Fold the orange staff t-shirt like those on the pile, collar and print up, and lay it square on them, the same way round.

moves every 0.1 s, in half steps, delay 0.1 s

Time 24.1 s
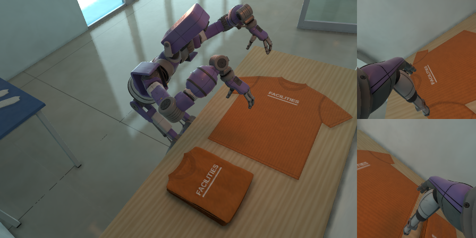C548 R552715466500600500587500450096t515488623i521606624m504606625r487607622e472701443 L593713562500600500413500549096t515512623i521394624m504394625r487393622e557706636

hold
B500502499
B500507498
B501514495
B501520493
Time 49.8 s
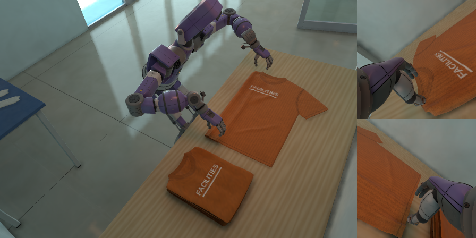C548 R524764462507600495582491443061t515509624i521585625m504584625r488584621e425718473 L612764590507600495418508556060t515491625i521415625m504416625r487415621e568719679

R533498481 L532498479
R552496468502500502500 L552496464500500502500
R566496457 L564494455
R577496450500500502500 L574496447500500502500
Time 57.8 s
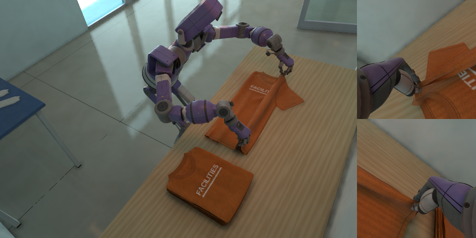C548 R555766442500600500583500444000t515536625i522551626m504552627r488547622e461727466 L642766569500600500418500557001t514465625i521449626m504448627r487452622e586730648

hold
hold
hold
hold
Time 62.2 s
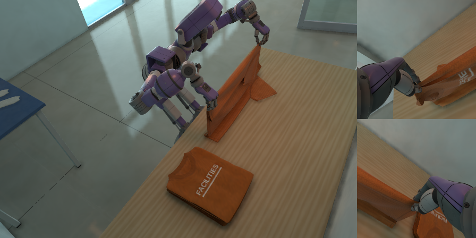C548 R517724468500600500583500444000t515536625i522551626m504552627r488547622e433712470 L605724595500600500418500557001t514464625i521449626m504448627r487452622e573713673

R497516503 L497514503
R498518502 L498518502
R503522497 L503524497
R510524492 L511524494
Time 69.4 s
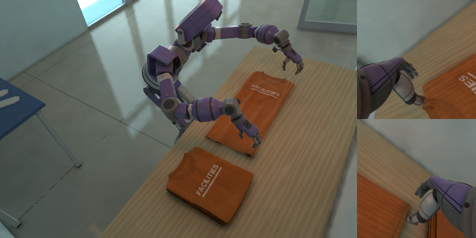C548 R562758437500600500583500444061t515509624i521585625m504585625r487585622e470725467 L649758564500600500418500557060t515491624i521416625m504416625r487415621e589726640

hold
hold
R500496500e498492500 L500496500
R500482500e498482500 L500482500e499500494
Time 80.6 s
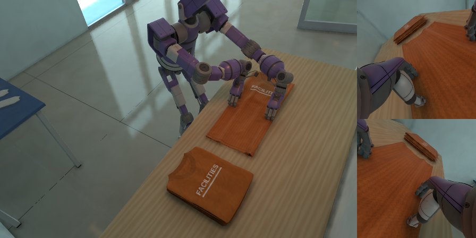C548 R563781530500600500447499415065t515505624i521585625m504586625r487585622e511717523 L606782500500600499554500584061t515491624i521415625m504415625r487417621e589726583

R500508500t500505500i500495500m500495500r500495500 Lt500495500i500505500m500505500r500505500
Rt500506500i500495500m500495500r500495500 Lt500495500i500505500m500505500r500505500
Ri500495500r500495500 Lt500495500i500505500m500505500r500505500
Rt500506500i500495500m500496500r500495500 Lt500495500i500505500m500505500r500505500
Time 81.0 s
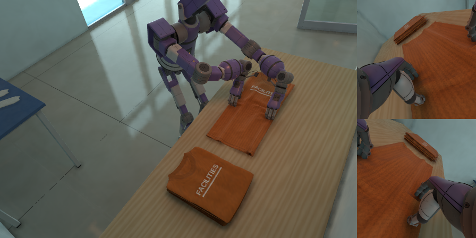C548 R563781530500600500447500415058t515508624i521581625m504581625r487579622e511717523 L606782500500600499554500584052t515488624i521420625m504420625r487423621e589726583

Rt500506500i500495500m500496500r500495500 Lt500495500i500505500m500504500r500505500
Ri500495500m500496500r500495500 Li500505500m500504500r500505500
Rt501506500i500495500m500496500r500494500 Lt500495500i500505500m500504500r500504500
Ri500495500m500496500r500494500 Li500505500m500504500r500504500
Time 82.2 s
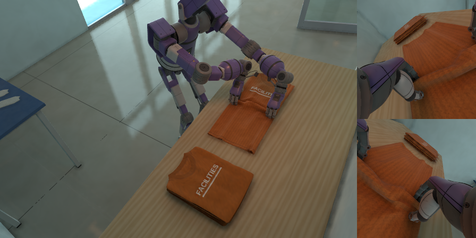C548 R563781530500600500447500415036t515517624i521568626m504567625r487558622e511717523 L606782500500600500554500584028t515477625i521434626m504434625r487439621e589726583

Rt500507500i500494500m500496500r500494499 Lt500494500i500507500m500505500r500504500
Rt500508500i500494500m500496501r500494500 Lt500493500i500507500m500506500r500505500
Rt500508499i500493499m500496500r500495500 Lt500493500i500507500m500506500r500505500
Rt500509499i500493499m500495500r501495500 Lt500493499i500508499m500505500r500505500
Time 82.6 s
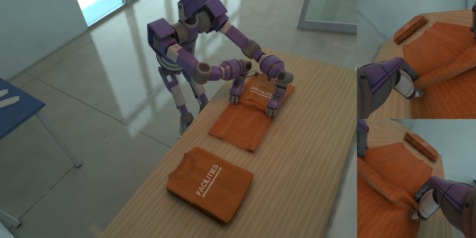C548 R563781530500600500447500415027t515521625i521563626m504562625r487552622e510717523 L606781500500600499554500584016t515472625i521441626m504440626r487444621e589726583

Rt500508500i500493500m500495500 Lt500492499i500509499m500506500r500505500
Rt500503500m500495500 Lt500492499i500509498m500506499r500505500
Ri500493500m500495500 Lt501497499i499504498m500506499r500505500
Ri500491499m500494500 Li499502499m500506499r500504500
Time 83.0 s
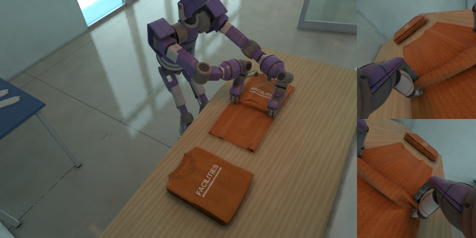C548 R563781530500600500447500416019t515523625i521557627m504557626r488548622e510717523 L606781500500600499554500584009t514470625i522446626m504446626r487450622e589726583

Rm500494499 Lm500506500
Ri500497498m500494499 Lm500506499
Rm500494499 L503508503t501487497i500506498m501503498
Rm500496499 Lt503471491i499515494m501507496
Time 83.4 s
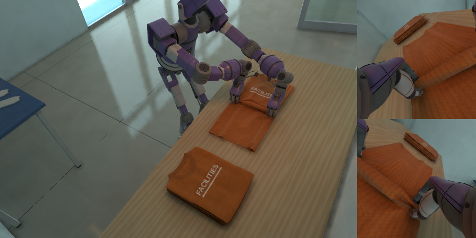C548 R563781529500600500446500416015t515522625i521552626m504553626r488548622e510717523 L606781500500600499554500584008t515472625i521447626m503450626r487453622e589726583

Rt502521495i499489496m501496497 Lt505459481i498522489m501510493
Rt504536488i498481493m501492495 Lt506457479i498524488m501512493
Rt505545480i497476488m501489493 Lt506457478m502513493
Ri497476488m501489494 Li498524488
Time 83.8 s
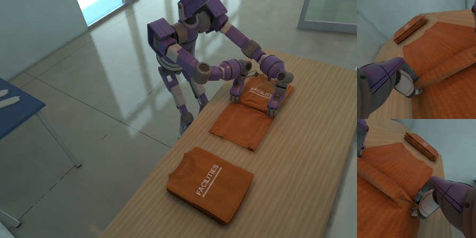C548 R563781530500600500447500415008t515528624i521551625m504551625r488548622e510717523 L606781500500600500554500584003t514468625i521448626m502450625r487452622e589726583

Rt505541480i498475487m501488494 Li498525487
Ri497475487 Lm501514493
Rt505541480m499488494 Lt506457478
R500504500t505542480i497475487 L500504502
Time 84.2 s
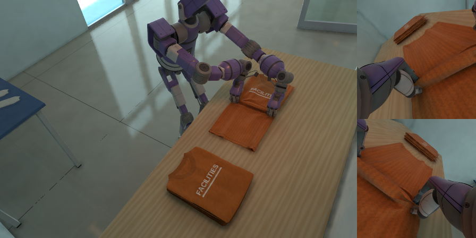C548 R563781530500600500447500415006t516529624i521549625m508550624r488549622e510717523 L606781500500600500554500584003t514467625i521449626m504449626r487452622e589726583

R500496500 L500496502i497525487
R500484500t505542480i496474486m499487494 L500484500
R500472500r500498499 L500470500m501515492
R498462500t505543479m500486493 L500460500i497525487
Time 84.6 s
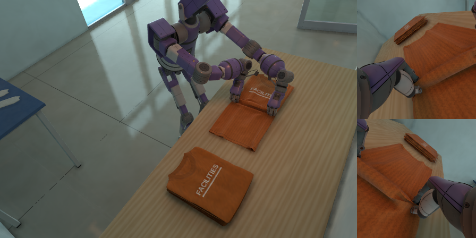C548 R563779530500600500447500415005t515529624i521549625m505550625r488549622e510716522 L606779500500600500554500584003t514467625i522449626m504449626r487452622e590726584

R498452500t505544479 L500452500
R500452500m501486493e504458489 L502452500
R500450500e508446490 L500450500
R500464500m502485492e505462493 L500462500i497525487
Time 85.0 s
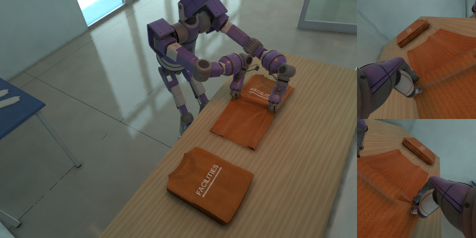C548 R563769530500600500447500415005t515529625i522549625m503549626r487549622e511710520 L606769500500600500554500584003t514467625i521449626m505449626r487452622e592724585

R500484500t506545478
R500498500
Rm503486492
hold
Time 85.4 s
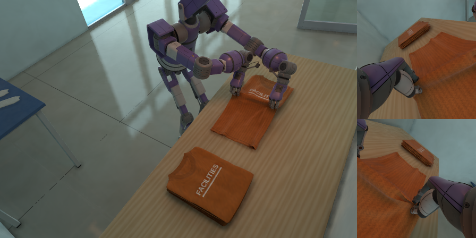C548 R563765530500600500447500415005t515529625i522549625m503549626r487548622e511705519 L606766500500600500554500584003t514467625i521449626m505449626r487452622e593722585

Lt506456477
hold
hold
R500494500 L500494500
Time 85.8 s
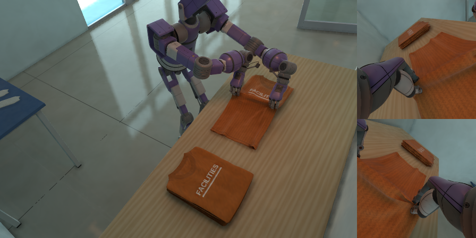C548 R563765530500600500447500415005t515529625i522549625m503549626r487548622e511705519 L606766500500600500554500584003t515467625i521449626m505449626r487452622e593722585

R500488500 L500488500
R500480500e502480498 L500480502
R500474500e503468497 L500474502
R500466500e503466497 L500466500
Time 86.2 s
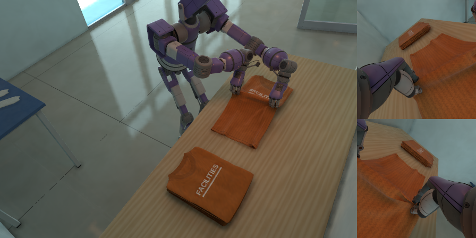C548 R563762530500600500447500415005t515529625i522549625m503549626r487548622e511703519 L606762500500600500554500584003t515467625i521449626m505449626r487452622e593722586

R500462500e502466498 L500462498
R500456500e502460498 L500456500
R500452500e500456498 L500452500
R500448500e498450498 L500448500
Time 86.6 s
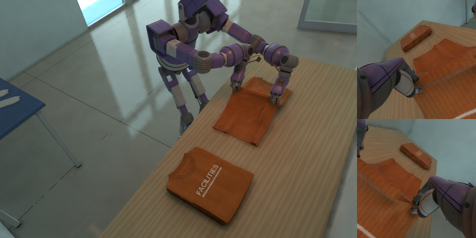C548 R563754530500600500447500415005t515529625i522549625m503549626r487548622e512695519 L606754500500600500554500584003t515467625i521449626m505449626r487452622e595719585

R500448500e498452500 L500446500
R500450500e498454502 L498450500
R500450500e497454503 L500450500
R500448500e497454505 L500448500
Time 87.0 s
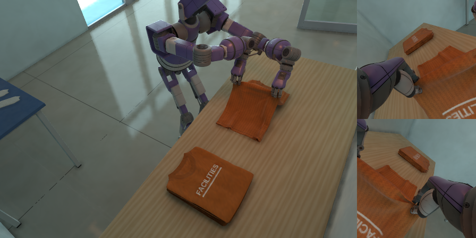C548 R563743530500600500447500415005t515529625i522549625m503549626r487548622e512685519 L606743500500600500554500584003t515467625i521449626m505449626r487452622e596714585

R500448500e495454505 L500448500
R500448500e495458505 L500450500
R500448500e493458508 L500448500e497480497
R500450500e494456510 L500448500e505468495
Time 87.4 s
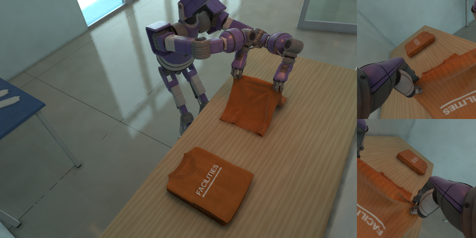C548 R563731530500600500447500415005t515529625i522549625m503549626r487548622e511675520 L606731500500600500554500584003t515467625i521449626m505449626r487452622e597708583

R500450502e494458511 L498452500
R500446502e492456512 L502444500
R500448500e493454516 L500448500
R500450498e491458514 L500448500
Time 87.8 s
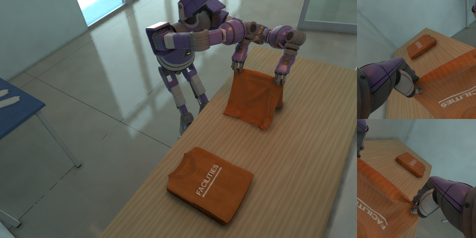C548 R563720530500600500447500415005t515529625i522549625m503549626r487548622e509666522 L606720500500600500554500584003t515467625i521449626m505449626r487452622e597701582

R500448500e489460515 L498448500
R500448500e492460518 L500448500
R500448500e490460519 L500448500
R500448500e490462519 L500448500
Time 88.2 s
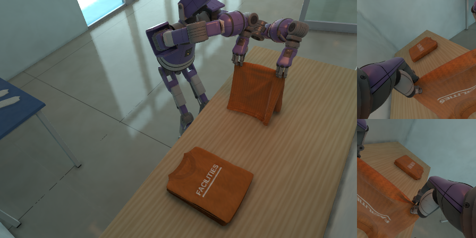C548 R563709530500600500447500415005t515529625i522549625m503549626r487548622e508657526 L606709500500600500554500584003t515467625i521449626m505449626r487452622e596693579

R500450500e490464521 L500450500
R500454500e488466521 L500454500
R500458500e492470520 L500458500
R500464500e494476518 L500464500
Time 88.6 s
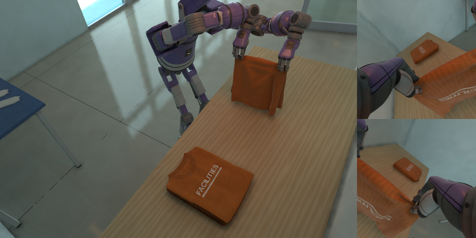C548 R563699530500600500447500415005t515529625i522549625m503549626r487548622e506649530 L606699500500600500554500584003t515467625i521449626m505449626r487452622e594684577

R500472500e495482513 L500472500
R500478500e496486511 L500480500
R500484500e496488509 L500482500
R500492500
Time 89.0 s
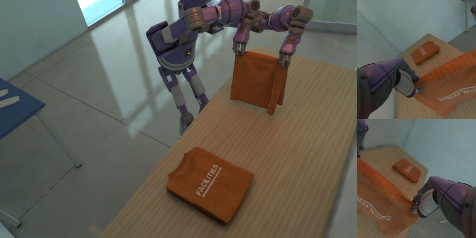C548 R563693530500600500447500415005t515529625i522549625m503549626r487548622e505645533 L606693500500600500554500584003t515467625i521449626m505449626r487452622e591678576

hold
R500500500 L500500500
hold
hold
